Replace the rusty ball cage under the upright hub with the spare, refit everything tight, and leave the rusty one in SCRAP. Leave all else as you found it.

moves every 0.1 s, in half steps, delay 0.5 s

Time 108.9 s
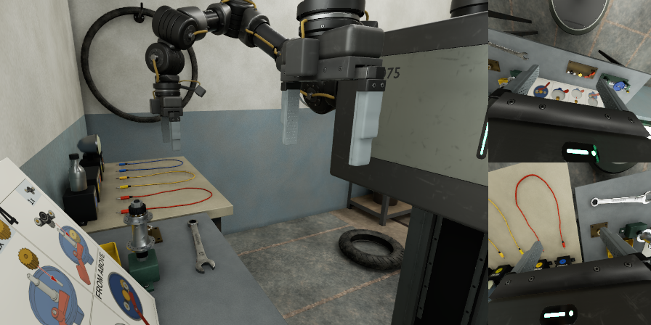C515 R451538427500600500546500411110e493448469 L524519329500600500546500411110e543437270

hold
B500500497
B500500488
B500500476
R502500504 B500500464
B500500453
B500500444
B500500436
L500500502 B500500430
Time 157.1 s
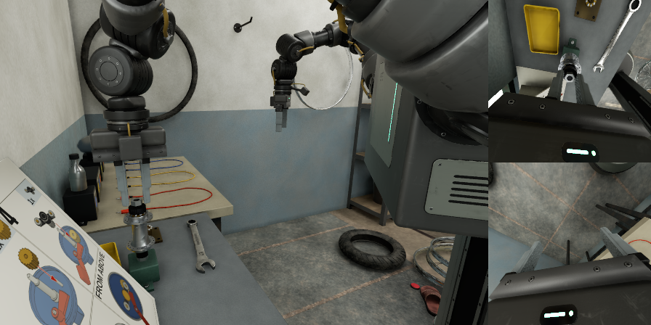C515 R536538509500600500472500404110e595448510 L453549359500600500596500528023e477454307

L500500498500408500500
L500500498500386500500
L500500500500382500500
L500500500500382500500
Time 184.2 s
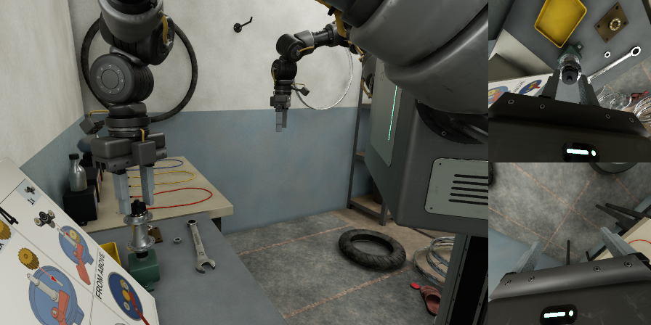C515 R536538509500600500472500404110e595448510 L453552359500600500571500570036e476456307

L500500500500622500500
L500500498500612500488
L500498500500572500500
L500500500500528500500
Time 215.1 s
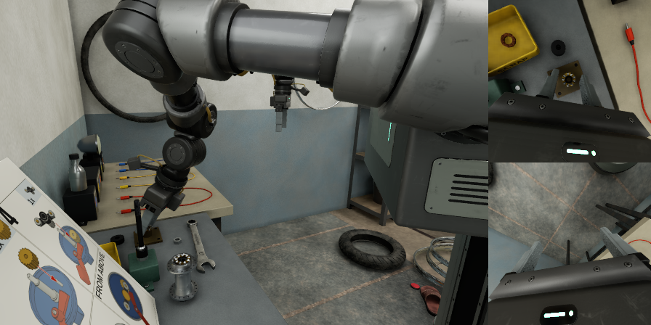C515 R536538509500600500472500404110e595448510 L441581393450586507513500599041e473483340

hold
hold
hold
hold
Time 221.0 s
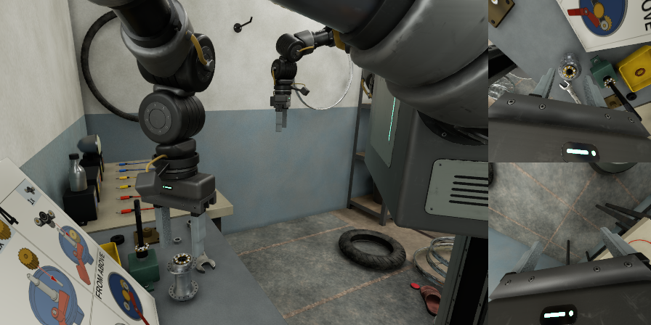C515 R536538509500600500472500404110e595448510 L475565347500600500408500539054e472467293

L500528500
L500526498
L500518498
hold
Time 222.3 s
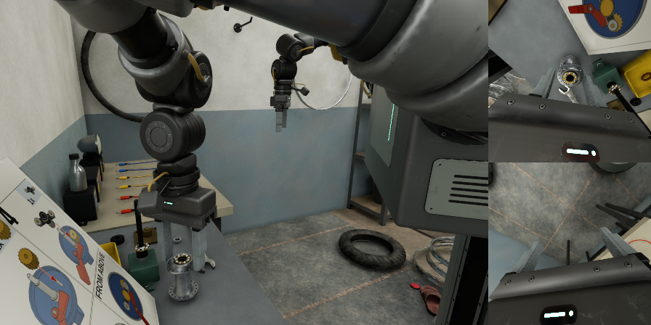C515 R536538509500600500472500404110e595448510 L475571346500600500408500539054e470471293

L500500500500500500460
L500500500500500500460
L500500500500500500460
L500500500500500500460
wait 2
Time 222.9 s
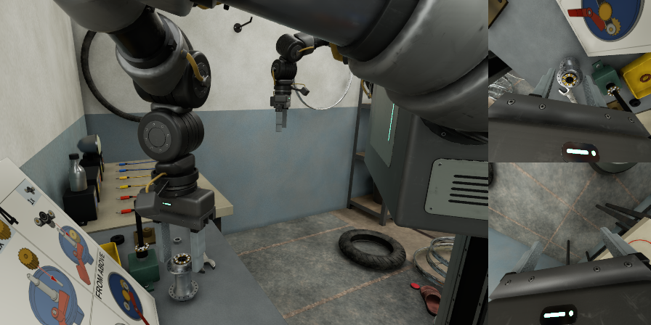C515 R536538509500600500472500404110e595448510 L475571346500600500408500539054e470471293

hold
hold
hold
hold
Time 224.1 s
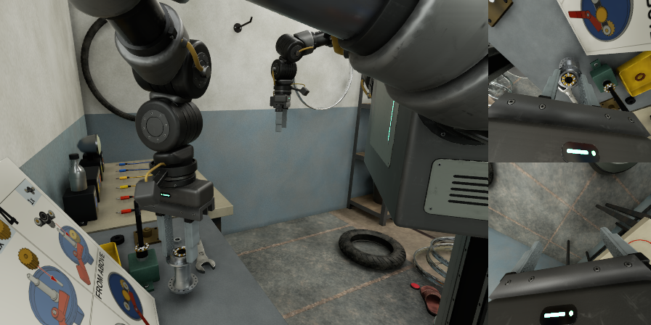C515 R536538509500600500472500404110e595448510 L474564346500600500406500534036e472466292

L447418532500468500500
L447434532500472500500e520460547
L451458530500478502500e520464551
L459480524500486502500e510482542
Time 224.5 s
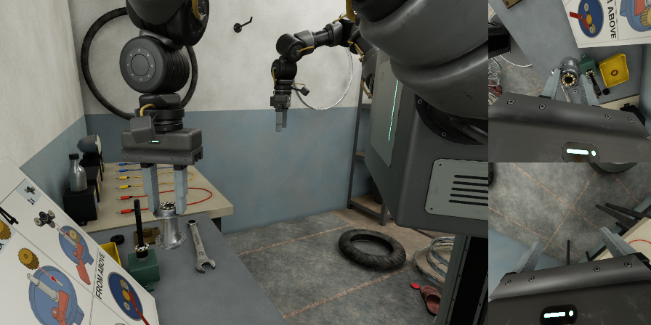C515 R536538509500600500472500404110e595448510 L467543350500600500401500512036e478453292

L475506515500492502500
L488520505500494500500
L496518500
hold
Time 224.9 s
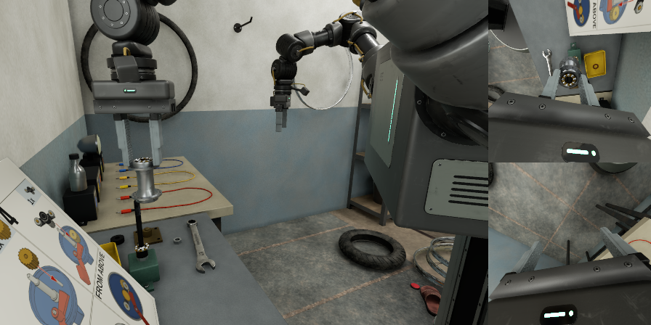C515 R536538509500600500472500404110e595448510 L456529357500600500400500490036e482445301

hold
hold
hold
L500500498
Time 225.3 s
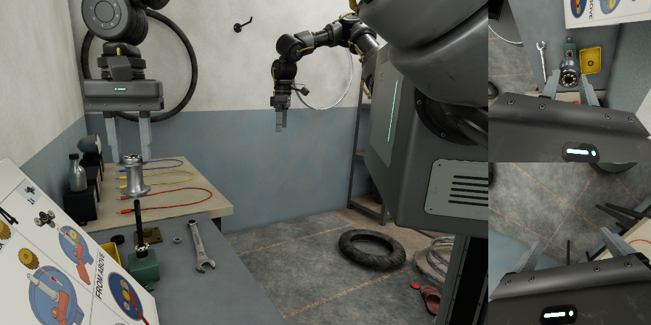C515 R536538509500600500472500404110e595449510 L453531359500600500401500486036e481447305

L500502494
L502502490
L502502490
L500504494
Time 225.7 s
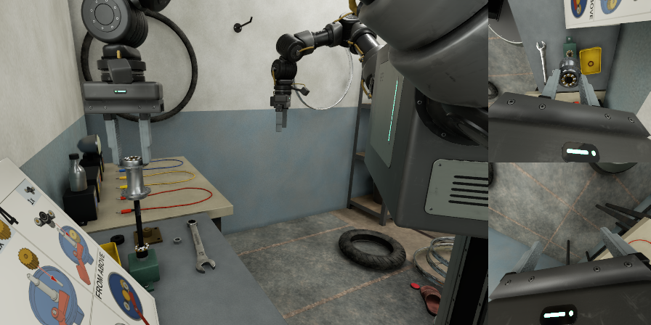C515 R536538509500600500472500404110e595449510 L453531359500600500401500486036e481447305

L500506498
L500510498
L500510500
L502510500
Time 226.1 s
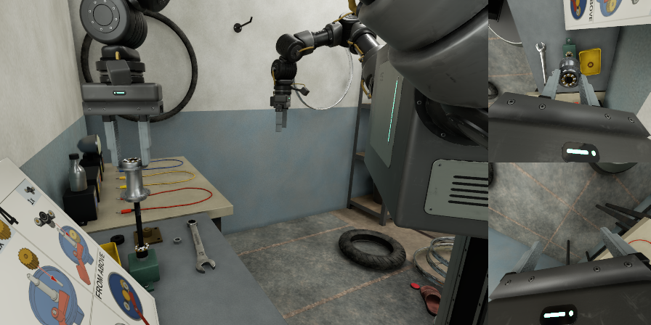C515 R536538509500600500472500404110e595449510 L453532358500600500401500486036e481447303

L502512500
L500500500
hold
L498500500
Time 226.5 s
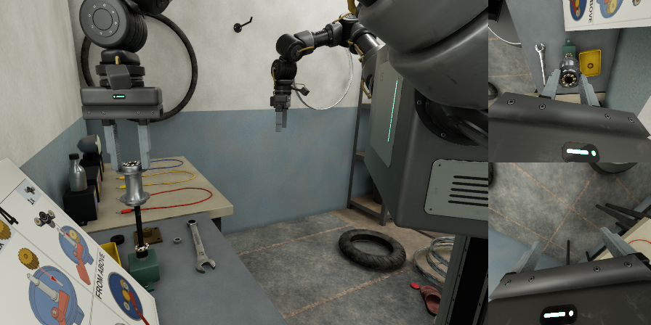C515 R536538509500600500472500404110e595448510 L453533357500600500401500486036e480448303

hold
hold
hold
L498500498
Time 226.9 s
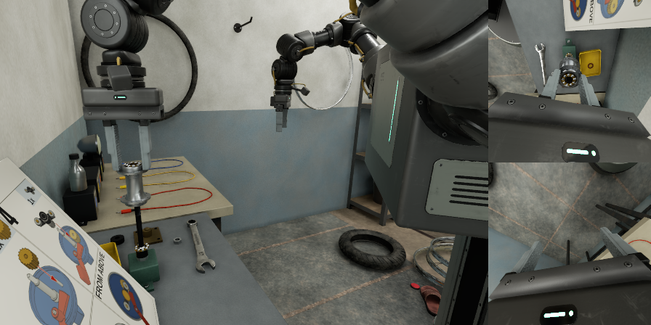C515 R536538509500600500472500404110e595449510 L453533358500600500401500486036e480448303

L496502498
L500502496
hold
L504502498
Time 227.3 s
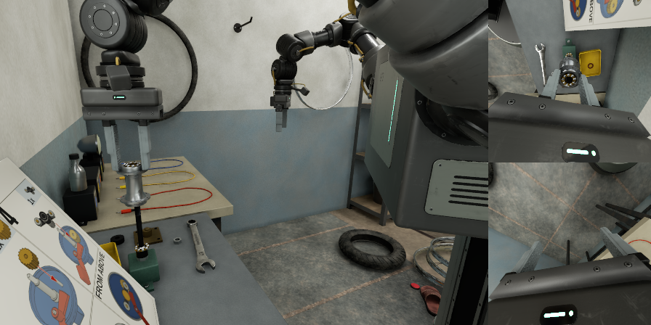C515 R536538509500600500472500404110e595449510 L453533357500600500401500486036e480448303

L506502500
L504502502
L502502504
L500502506
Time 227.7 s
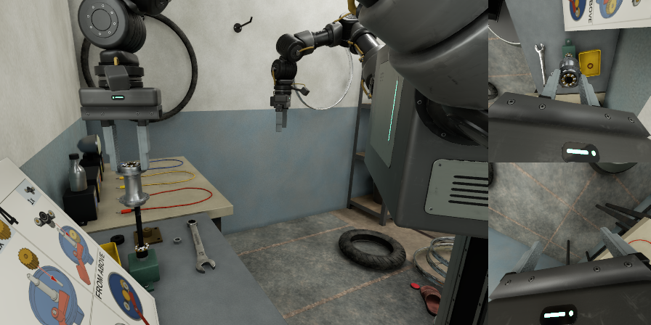C515 R536538509500600500472500404110e595448510 L453533357500600500401500486036e480448302

L498502504
L494504502
L494502498
hold
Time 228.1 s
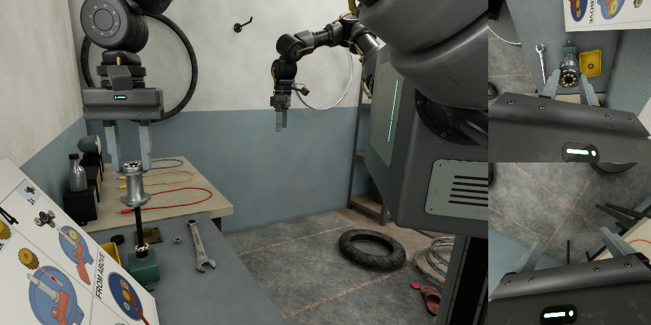C515 R536538509500600500472500404110e595449510 L454533357500600500401500486036e480448303

L502498496
hold
hold
hold
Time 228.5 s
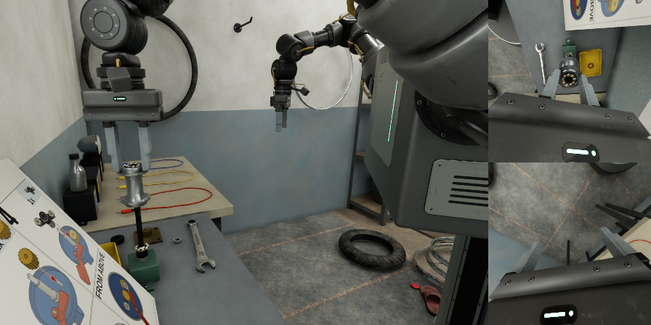C515 R536538509500600500472500404110e595449510 L453534358501600500401501486036e480449303

L500500498
L500504498
L500506498
L500504498
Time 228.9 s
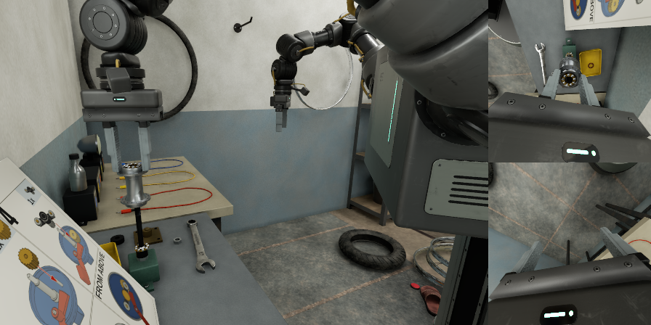C515 R536538509500600500472500404110e595449510 L453534358500600501401501486036e480449302

hold
hold
L500514498
L500530498
L500548498
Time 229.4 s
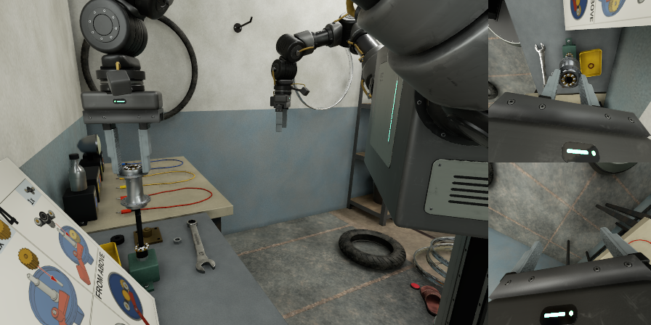C515 R536538509500600500472500404110e595449510 L453535358500600501401500486036e480449302

L500558498
L500562498
L500560498e484530507
L500548498
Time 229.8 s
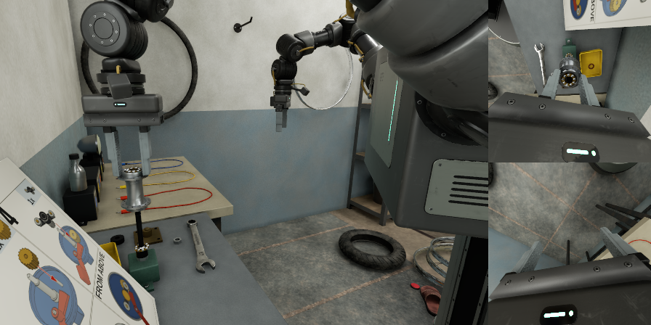C515 R536538509500600500472500404110e595449510 L453538358500600500401500486036e478451302

L500532498
L500518498
L500508498
hold
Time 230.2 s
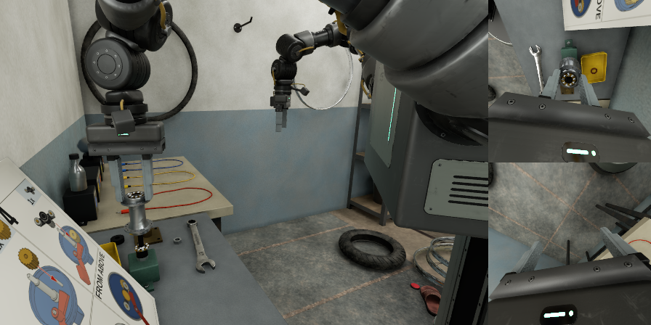C515 R536538509500600500472500404110e595448510 L453550358500600500401500486036e474459303

L502500496
L502502498
hold
L500502500
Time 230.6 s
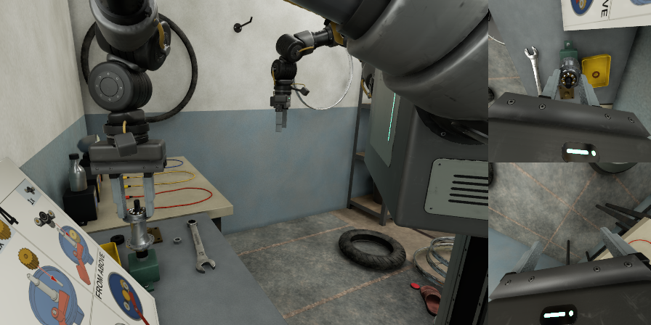C515 R536538509500600500472500404110e595448510 L453555358500600500401500486036e473461304

hold
L500506498
hold
L500508498
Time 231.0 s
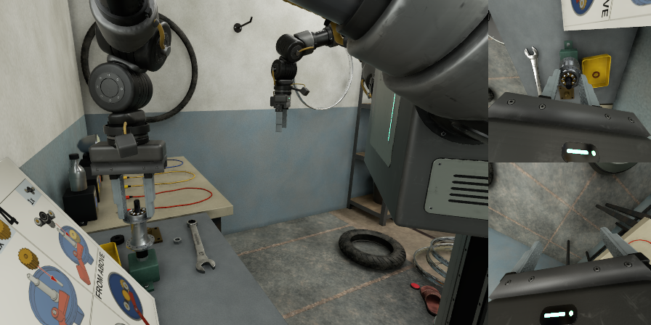C515 R536538509500600500472500404110e595448510 L453555358500600500401500486036e473461304

hold
hold
L500506500
L500504500
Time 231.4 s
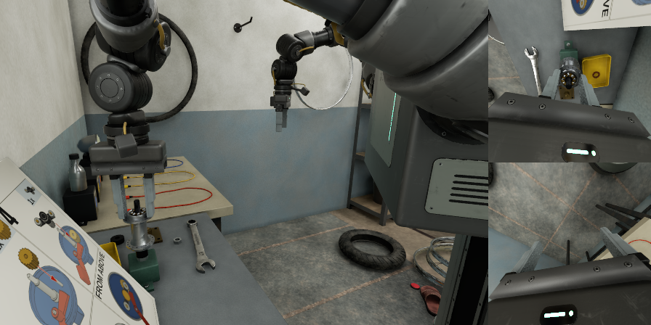C515 R536538509500600500472500404110e595448510 L453555358500600500401500486036e473462304

L498504500
L498504498
L498504496498500502500
hold
L500504496
L502504496
hold
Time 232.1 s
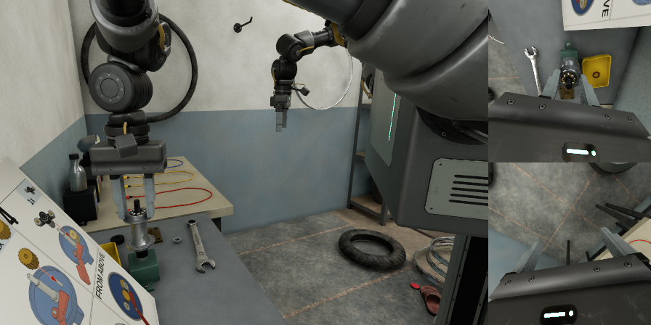C515 R536538509500600500472500404110e595448510 L453555358501600500401501486036e473462304

L502504498
hold
L500504498
L500506498
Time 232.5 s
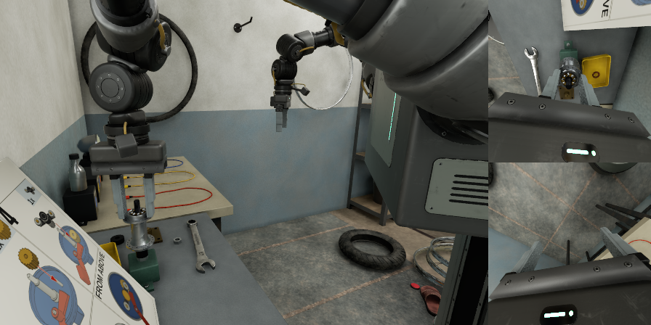C515 R536538509500600500472500404110e595448510 L453555358500600500401500486036e473461304

L500508498
hold
hold
L500508500
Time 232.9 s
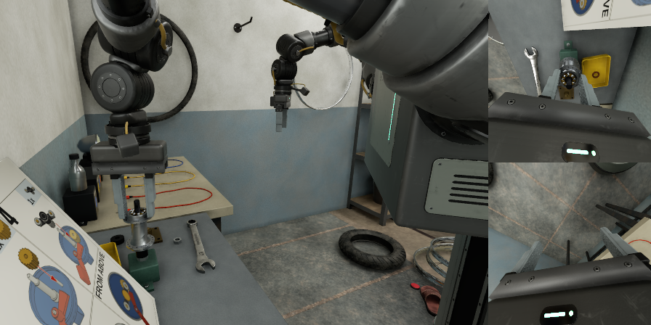C515 R536538509500600500472500404110e595448510 L453555358499600500401499486036e473461304

L498506502
L496506500
L494506498500500500500
L496506494
L498506492
L500506492
L502504494
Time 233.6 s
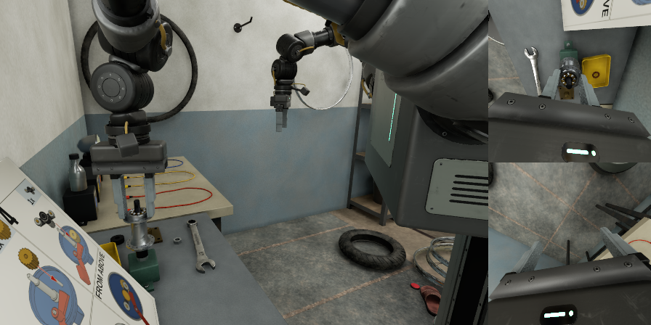C515 R536538509500600500472500404110e595448510 L453555358500600499401500486036e473462305

L504506496
L504506500
L502506498
L498506498
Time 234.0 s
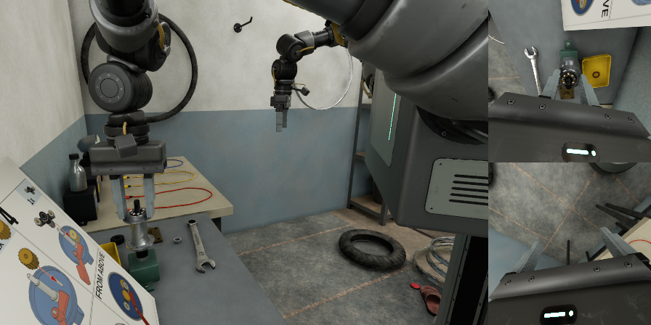C515 R536538509500600500472500404110e595448510 L453555358500600501401500486036e473462303

L498502496
L500504498
hold
hold
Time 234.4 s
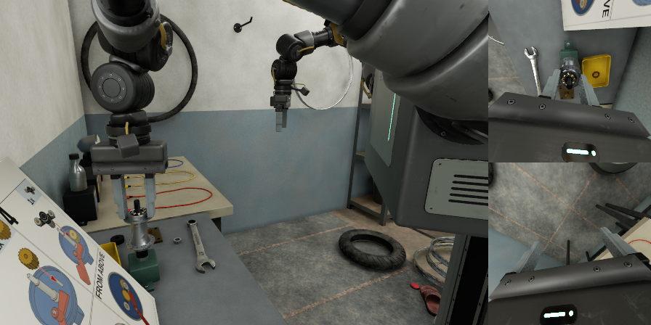C515 R536538509500600500472500404110e595448510 L453556358499600500401499486036e473462304

hold
L500500500
hold
hold
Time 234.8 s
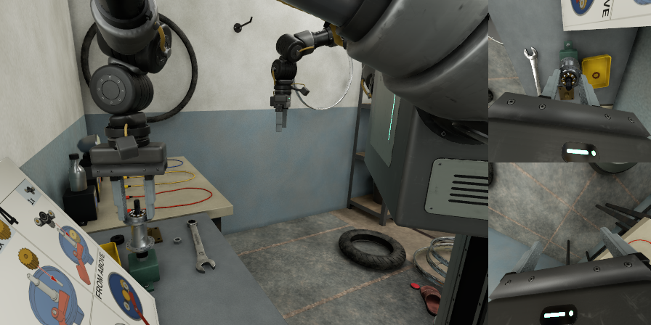C515 R536538509500600500472500404110e595448510 L453556358500600500401500486036e473462304

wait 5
L500500500500500500516
hold
hold
hold
L500496500
L500480498
L498462500500502500500
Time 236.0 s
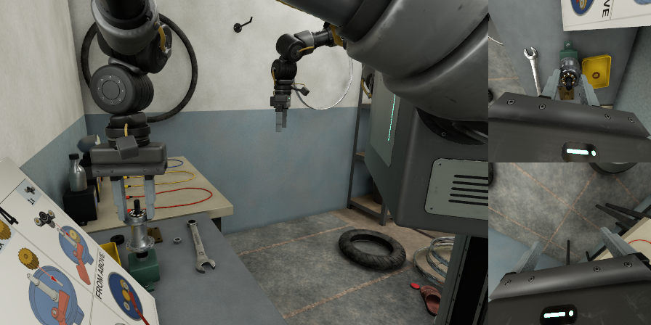C515 R536538509500600500472500404110e595448510 L453556358500600500401500486049e473462304

L487452513500510500500
L473456531500520500491
L450480556500532500500
L431508577500542500500
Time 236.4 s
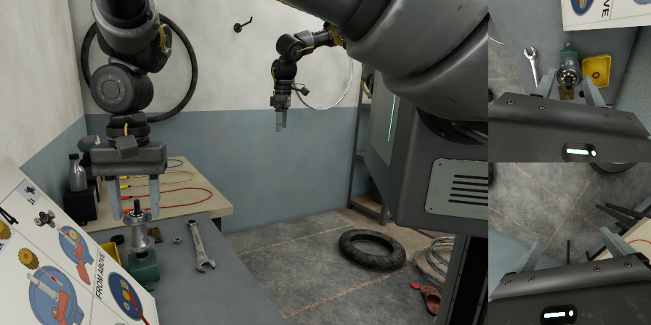C515 R536538509500600500472500404110e595448510 L453554358500600500401500486052e473461304

L422538585500550500500
L429562581500554500500e497572618
L439586570500558502500e495598608
L450600554500556502500e500612594
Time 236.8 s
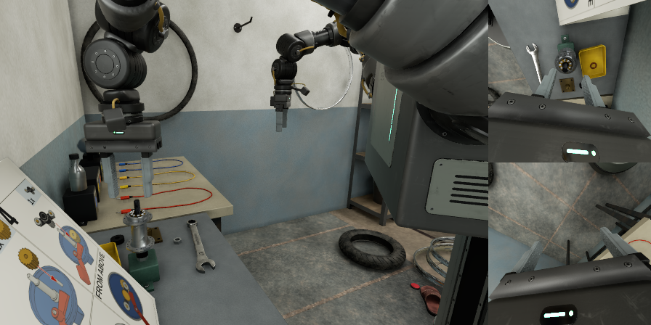C515 R536538509500600500472500404110e595448510 L447546364500600500400500500043e475457312

L465606535500548502500e503608570
L477600523502540502500e506600548
L488578509502528502500e503576526
L496552502500516502500e501546512
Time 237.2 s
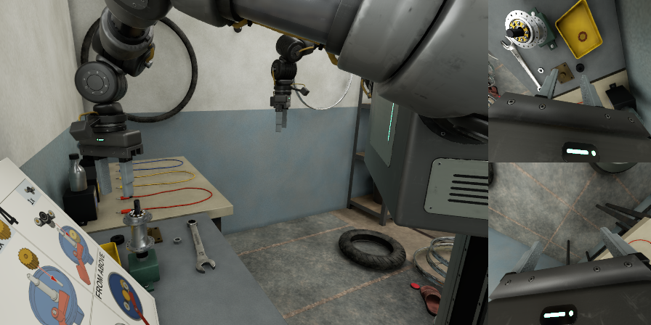C515 R536538509500600500472500404110e595448510 L433558381501600499407501538043e475472337

L500526500e502516502
L500510500500502500500e500504500
Le500498500
hold
